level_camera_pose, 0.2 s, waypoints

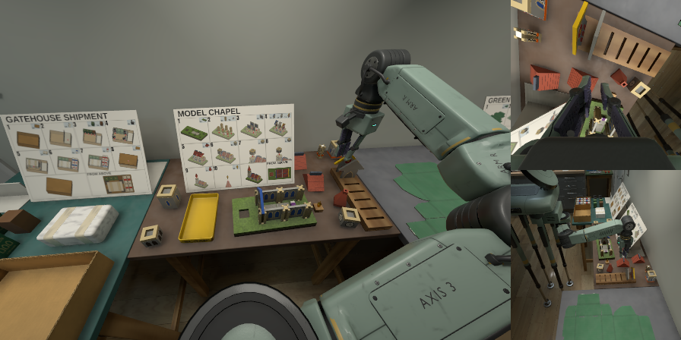R 293 337 445, -1 100 0, 41 0 -91, 16. Base. Head -5 43. Camera 1345, 0 68 73, 100 0 0
R573584361499600500541500409016 B500500500 E500500

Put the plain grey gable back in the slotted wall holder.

R583585366500600500525500403016
